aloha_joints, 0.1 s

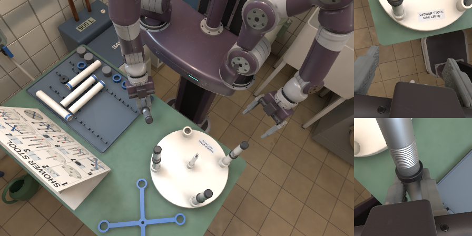R joints -22 30 21 138 -29 -35 -3, 312 -20 152, 23 39 -89, 80 -60 -5, 24. L joints 92 -7 34 139 44 32 -154, 138 342 239, 37 -15 -92, -37 -93 0, 94. Torso joints 819. Base. Camera 618 258 968, -39 -18 -90, -60 79 10
[1.599, -0.126, 0.585, 2.421, 0.760, 0.564, -2.684, 1.00, -0.383, 0.521, 0.362, 2.416, -0.505, -0.608, -0.052, 0.25, 0.819, 0.000, 0.000, 0.000]

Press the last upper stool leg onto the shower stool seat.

[1.600, -0.125, 0.588, 2.420, 0.761, 0.564, -2.687, 1.00, -0.426, 0.527, 0.384, 2.414, -0.634, -0.772, -0.033, 0.00, 0.819, 0.000, 0.000, 0.000]
